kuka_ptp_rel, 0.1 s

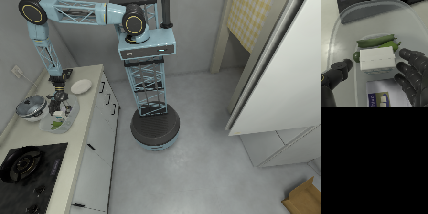R joints 87 72 -1 95 -89 -40 119, 259 -684 85, 64 -16 -75, -34 -94 -9, 93, tips 0 -58 176, 30 58 179, 0 58 178, -30 58 178. Torso joints 774. Camera 1025 102 976, -62 -1 -78, 9 99 -8

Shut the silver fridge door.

PTP_REL {A1 -0.07, A2 -0.35, A3 -0.07, A4 0.22, A5 -0.10, A6 -0.05, A7 0.19}
GRIP(93.4)
